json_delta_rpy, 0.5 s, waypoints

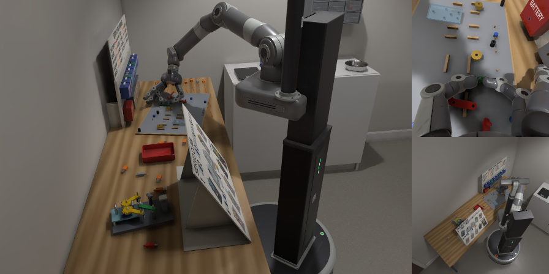R 652 7 884, -28 62 -73, 88 48 8, 9, tips 0 -18 158, 30 116 164, 0 15 161, -30 116 165. Base. Camera -486 1220 1611, 52 -70 -50, -81 -58 -4

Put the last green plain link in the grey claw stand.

{"arm": {"position": {"x": -1.1, "y": 1.4, "z": 11.2}, "rotation": {"roll": -14.4, "pitch": -6.0, "yaw": 0.2}, "grip": 0.07, "thumb": {"thumb_x": 0.0, "thumb_y": -1.7, "thumb_z": 0.1}, "index": {"index_x": 0.0, "index_y": 7.9, "index_z": -6.4}, "middle": {"middle_x": 0.0, "middle_y": 2.2, "middle_z": 0.0}, "ring": {"ring_x": 0.0, "ring_y": 8.9, "ring_z": -7.3}}}
